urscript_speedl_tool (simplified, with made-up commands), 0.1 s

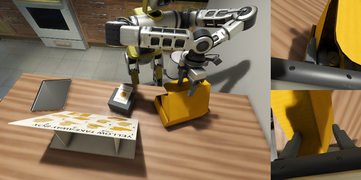R 224 446 294, 6 98 -20, 27 -21 -94, 70. L 347 549 331, 28 40 -87, -95 -3 -32, 2. Base. Camera 660, 1 85 53, 100 -1 0

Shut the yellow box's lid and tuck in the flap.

right: speedl(in_tool([0.000, 0.000, 0.000, 0.00, 0.00, 0.00]), a=5)
right: rq_move(93)
left: speedl(in_tool([0.003, -0.001, -0.003, 0.00, 0.00, 0.00]), a=5)
left: rq_move(199)
set_base([0.000, 0.000, 0.00])
